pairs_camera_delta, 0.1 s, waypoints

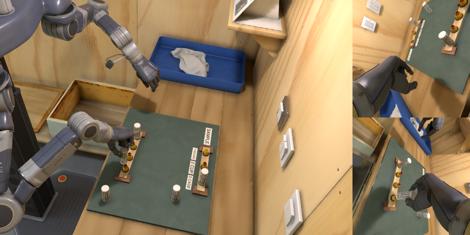R -188 120 1080, 15 79 59, 52 -57 64, 9, tips 15 31 124, 16 65 125, 6 44 63, -10 41 57, -22 41 52. L -110 -127 1285, 13 51 85, -73 -54 43, 11, tips 15 -29 124, 15 -65 125, 7 -43 74, -9 -40 66, -22 -39 60. Base. Camera 996, 10 -70 -71

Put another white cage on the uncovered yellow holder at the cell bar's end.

R: position x=+5 y=+6 z=+2 rotation rx=+0.0 ry=+0.2 rz=+0.0 grip=-9 thumb thumb_x=+1 thumb_y=+11 thumb_z=-3 index index_x=+1 index_y=-12 index_z=-4 middle middle_x=+0 middle_y=+1 middle_z=-1 ring ring_x=+0 ring_y=+0 ring_z=+0 little little_x=+0 little_y=+0 little_z=-1 | L: position x=+1 y=+0 z=+1 rotation rx=+0.2 ry=+0.1 rz=+0.1 thumb thumb_x=+0 thumb_y=+0 thumb_z=+0 index index_x=-1 index_y=+1 index_z=+0 middle middle_x=+0 middle_y=+0 middle_z=+0 little little_x=+0 little_y=-1 little_z=-1 | base forward=+0 left=+0 turn_left=+0.0
